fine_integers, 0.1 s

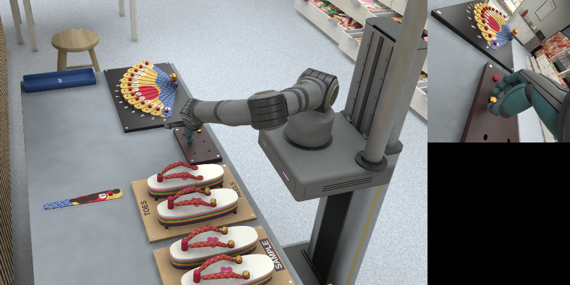R 362 -221 21, 0 -2 -100, -32 -95 2, 19, tips 13 24 104, 20 55 105, 5 55 105. Base. Camera 733 1031 984, -27 -75 -60, -95 31 5
36212,-22136,2101,30774,-5123,16,1871,1264,2372,10416,2007,5537,10508,541,5469,10465,0,0,0

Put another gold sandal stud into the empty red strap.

36167,-22082,1835,30770,-5147,-14,1853,1279,2367,10414,2011,5543,10506,543,5462,10468,-2,-5,1
